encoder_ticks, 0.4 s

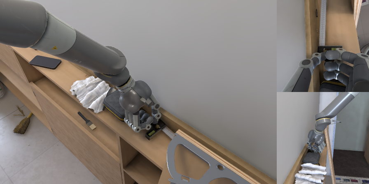R joints -95 43 3 95 -64 42 -136, 89 673 40, 39 34 -85, 0 -93 -36, 0, tips 0 1 176, 30 14 132, 0 15 132, -30 14 132. Torso joints 851. Camera 433 315 683, -54 45 -71, 64 77 0
963,2537,2086,3132,1317,2521,499,0,0,1,176,30,14,132,0,15,132,-30,14,132,851

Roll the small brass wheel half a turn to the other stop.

1154,2505,2227,3166,1470,2395,401,0,0,1,176,30,14,132,0,15,132,-30,14,132,852
